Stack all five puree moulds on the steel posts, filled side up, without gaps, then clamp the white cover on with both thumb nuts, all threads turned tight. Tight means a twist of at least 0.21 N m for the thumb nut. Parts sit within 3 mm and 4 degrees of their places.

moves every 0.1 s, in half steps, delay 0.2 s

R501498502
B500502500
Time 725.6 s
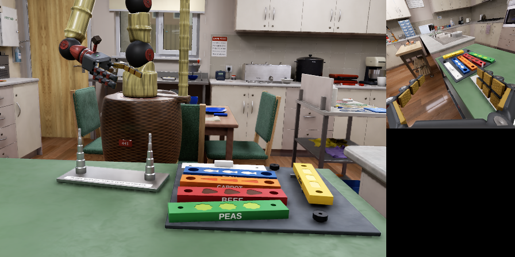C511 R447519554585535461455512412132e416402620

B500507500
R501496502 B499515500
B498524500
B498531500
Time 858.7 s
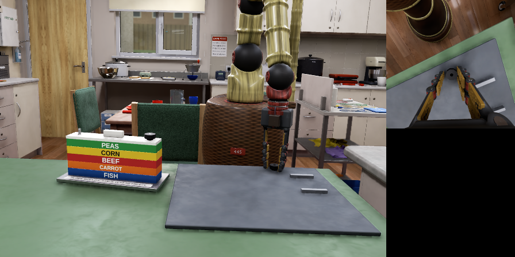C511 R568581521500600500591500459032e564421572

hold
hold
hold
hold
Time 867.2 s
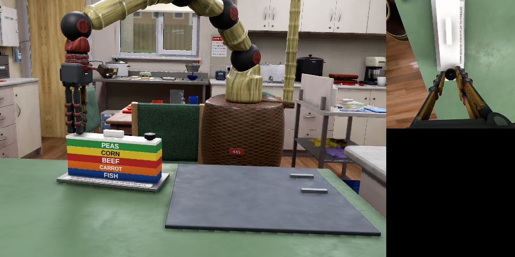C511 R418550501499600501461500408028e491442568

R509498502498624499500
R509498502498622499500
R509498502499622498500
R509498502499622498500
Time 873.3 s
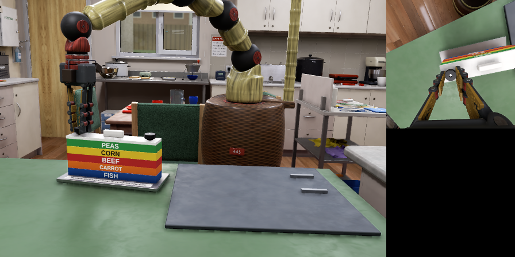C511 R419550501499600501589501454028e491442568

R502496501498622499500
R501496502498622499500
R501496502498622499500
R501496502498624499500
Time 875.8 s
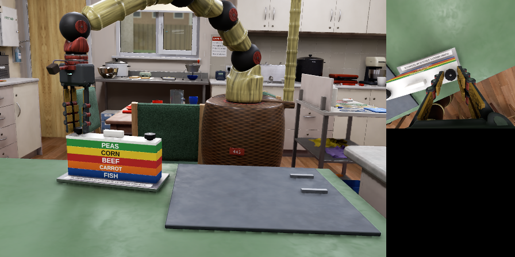C511 R419551501501600500409500541037e490442568

R504494501498378501500
R503494503500378500500
R502496501501378502500
R502496501501378502500
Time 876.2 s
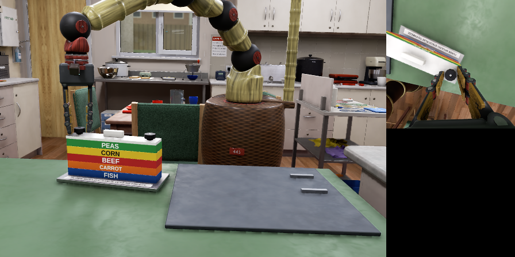C511 R419550501500600500407500462037e490442568

R502496501500378500500
R502494501500378500500
R503496503500378500500
R502496501499376502500
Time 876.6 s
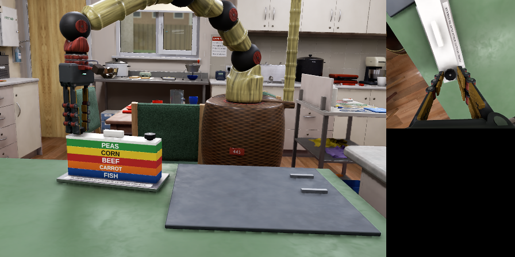C511 R418550501500600500467500406037e490442568

R502496501499376502500
R502496501501378502500
R502496501501378502500
R502496501500378500500
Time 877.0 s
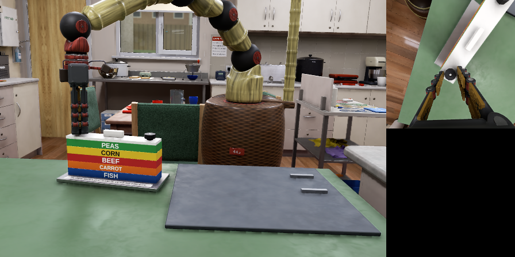C511 R418550500500600500550500413037e490442568

R502494501500378500500
R503494503501378502500
R505496503501378502500
R504496501501378502500
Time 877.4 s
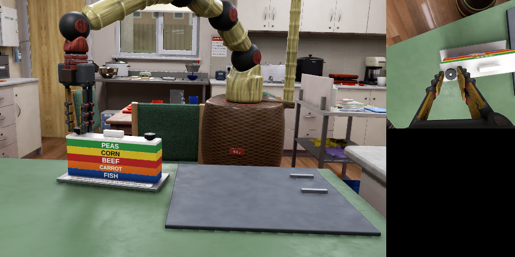C511 R418550501500600500600500491037e490442568

R502496501500378500500
R502496501500376500500
R502496501498378501500
R502496501499378502500
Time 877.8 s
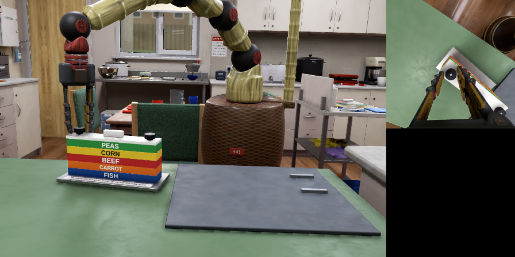C511 R418550501500600500579499561037e490442568

R502494501499378502500
R502494501501376502500
R502496501500382500481
R502496501500412500500
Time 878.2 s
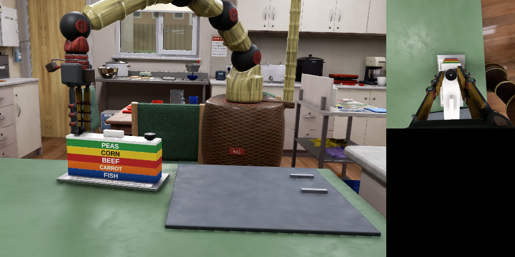C511 R418550500500600500506500600037e490442568

R502496501500448500500
R503494503501488502500
R505496503500522500500
R504496501500566500500
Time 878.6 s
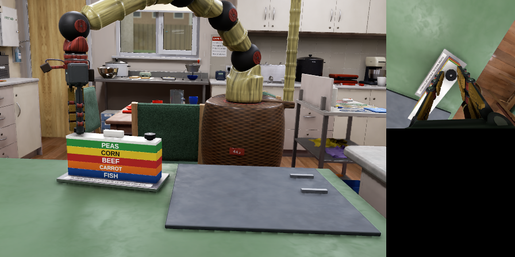C511 R418550500501600500454500589034e490442568

R504496501500602500500
R504496501500620500500
R504496501498622501500
R504496499498622499500
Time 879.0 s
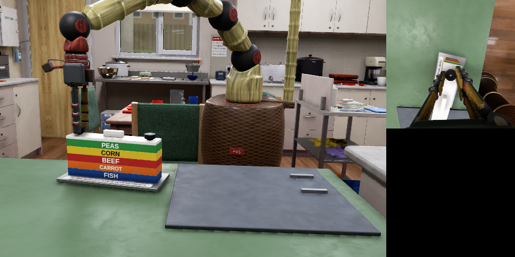C511 R418550501500600500503500600028e490442568

R504496499499624498500
R504496499498624499500
R504496499498624501500
R503496497499624498500
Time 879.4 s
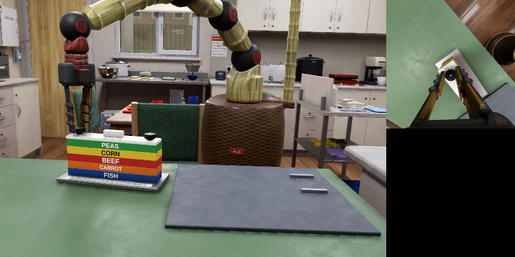C511 R418550501500600500577500564028e490442568

R503496497498624499500
R503496497498622499500
R501496498498622501500
R501496498498624501500
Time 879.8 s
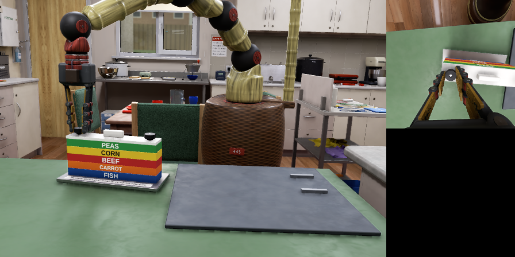C511 R419550501500600501599500484028e490442568

R501496496498624499500
R501496496498624499500
R499496498498624501500
R499496498498624501500
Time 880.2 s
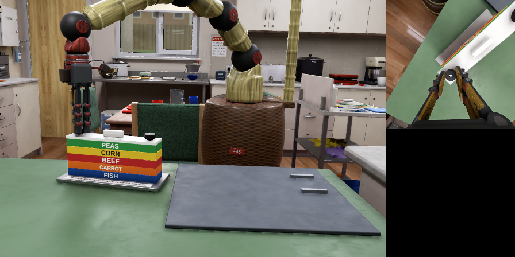C511 R419550501500600501544501410028e490442568

R499496498498622501500
R499496498498622501500
R499496498498624501500
R500496500498624501500
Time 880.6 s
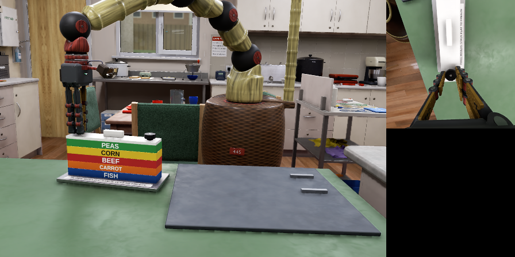C511 R419550501501600501471501404028e490442568

R500496500500624500500
R500496500500624500500
R501496502500624500500
R501496502500622500500
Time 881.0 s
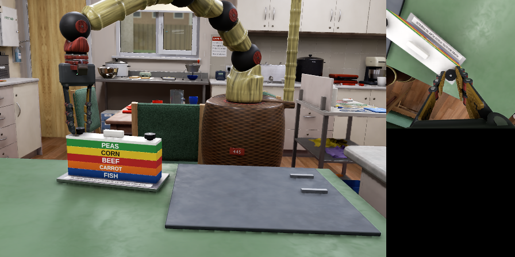C511 R419550500500600500405501469028e490442568

R501496502500616500510
R501496502500588500509
R502496501500556500500
R502496501500526500500
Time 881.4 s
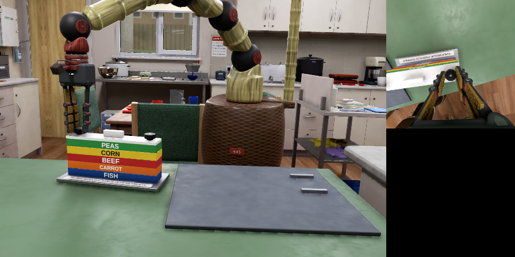C511 R419550500500600500410500544028e490442568

hold
hold
hold
hold
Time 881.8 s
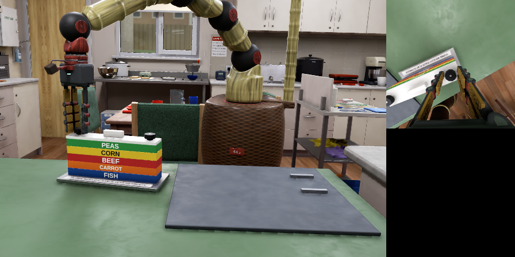C511 R418551500500600500416500554037e490442568

hold
R502496501500486500500
R502496501500468500500
R502496501500432500500
R503496503500400500500
R503496503498382501500
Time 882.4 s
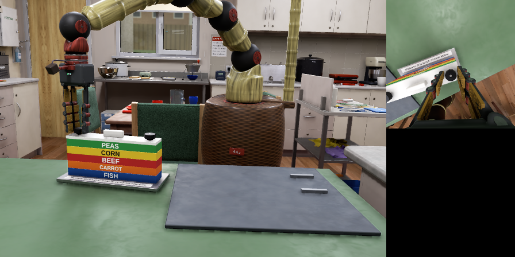C511 R418550500500600500411500545037e490442568

R503496503498378501500
R502494501501378502500
R502494501501378502500
R504496501501378502500
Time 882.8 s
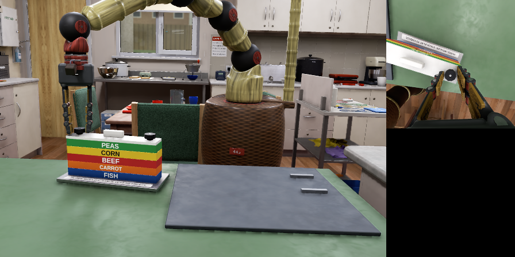C511 R418551500501600500404500472037e490442568

R503496503500378500500
R503496503500378500500
R502494501500378500500
R502496501501378502500
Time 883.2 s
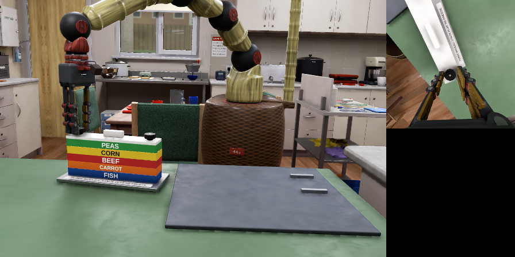C511 R418550500500600500468500405037e490442568

R502496501499378502500
R502496501500378500500
R502494501500376500500
R502496501501376502500
